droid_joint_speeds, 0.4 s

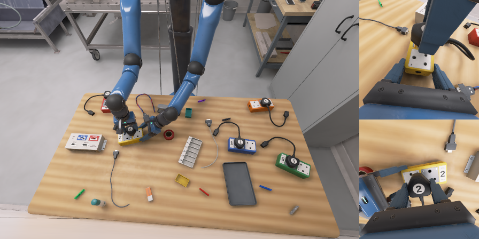R joints -10 39 66 1 -103 164, 653 -114 945, 3 2 -100, 43 -90 0, 54. L joints -15 24 65 47 -57 115, 637 -72 884, 35 -73 -59, -90 -43 0, 70. Torso joints 715. Base. Camera 997 250 1701, -51 -13 -85, -21 98 -3

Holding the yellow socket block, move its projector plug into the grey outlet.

[0.12, 0.08, -0.18, 0.00, 0.10, -0.12, 0.53, 0.01, 0.00, 0.00, 0.03, 0.00, -0.02, 0.37, 0.000, 0.000, 0.000, 0.000]
